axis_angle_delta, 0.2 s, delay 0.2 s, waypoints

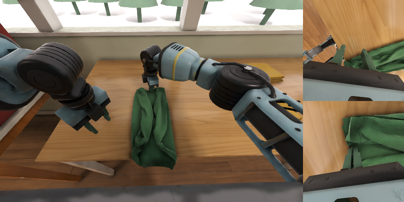R 649 -9 16, 8 1 -100, -97 -24 -7, 3. L 384 166 113, 0 0 -100, 84 -54 0, 45. Base. Head -1 50. Camera 217 -2 424, 65 -2 -76, -2 -100 0

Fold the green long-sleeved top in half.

right position: 2.0 0.0 0.1; rotation: -0.03 -1.00 0.00 7.0; gripper: 0.3
left position: -0.1 -1.1 0.0; rotation: 0.02 0.00 1.00 2.5
base: 0.0 0.1 0.0
